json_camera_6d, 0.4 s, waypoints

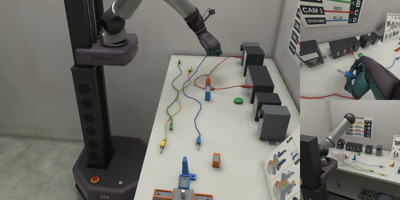R 327 -230 1480, 29 61 73, 53 54 -66, 4, tips 18 33 107, 18 58 109, 6 45 62, -10 42 56, -22 42 51. Base. Camera 718, -3 -86 -51
{"arm": {"position": [0.327, -0.230, 1.480], "rotation": [0.799, -0.577, 0.169, 0.528, 0.539, -0.657], "gripper": 0.004, "thumb": [0.018, 0.033, 0.107], "index": [0.018, 0.058, 0.109], "middle": [0.006, 0.045, 0.062], "ring": [-0.010, 0.042, 0.056], "little": [-0.022, 0.042, 0.051]}, "base": [0.000, 0.000, 0.000]}

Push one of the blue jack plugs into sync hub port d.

{"arm": {"position": [0.369, -0.135, 1.390], "rotation": [0.914, -0.342, -0.220, 0.080, 0.682, -0.727], "gripper": 0.000, "thumb": [0.020, 0.051, 0.097], "index": [0.022, 0.040, 0.097], "middle": [0.006, 0.044, 0.063], "ring": [-0.011, 0.042, 0.056], "little": [-0.021, 0.042, 0.051]}, "base": [0.000, 0.000, 0.000]}
